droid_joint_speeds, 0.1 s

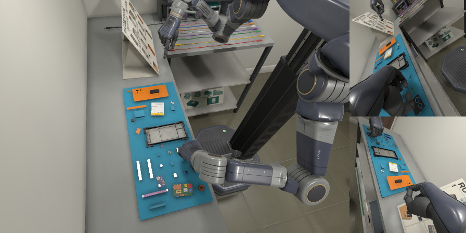R joints 94 42 -62 117 73 -99 -35, 355 -320 953, 0 0 -100, 76 65 0, 0, tips 33 78 94, 29 107 124, 5 40 64, -10 37 59, -22 38 55. L joints 75 38 -83 99 73 -88 -68, 383 194 827, 0 0 -100, -9 100 0, 4, tips 17 -33 106, 18 -60 107, 6 -44 74, -10 -40 66, -22 -39 60. Torso joints 576. Base. Camera 553 447 1518, -18 -55 -82, -97 24 5

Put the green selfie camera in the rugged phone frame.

[0.00, 0.00, 0.00, 0.00, 0.00, 0.00, 0.00, 1.00, 0.000, 0.000, 0.000, 0.000, 0.000, 0.000, 0.000, 0.000, 0.000, 0.000, 0.000, 0.000, 0.000, 0.000, 0.000, 0.11, -0.07, -0.09, 0.05, -0.06, 0.01, -0.03, 0.96, 0.000, 0.000, 0.000, 0.000, 0.000, 0.000, 0.000, 0.000, 0.000, 0.000, 0.000, 0.000, 0.000, 0.000, 0.000, 0.000, 0.000, 0.000, 0.00]
